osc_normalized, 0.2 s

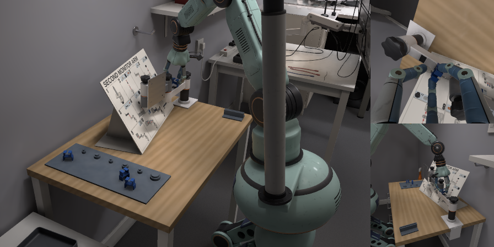R 458 -309 942, 16 -18 -97, 3 98 -18, 27, tips 0 -21 146, 19 11 147, -19 11 147. Base. Camera -214 1012 1529, 37 -79 -48, -89 -45 5

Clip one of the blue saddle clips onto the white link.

[-0.009, 0.009, -0.025, 0.000, 0.000, -0.028, 0.82, 0.000, 0.000, 0.000, -0.009, -0.001, -0.008, 0.000, 0.000, 0.000, 0.000, 0.000, 0.000]
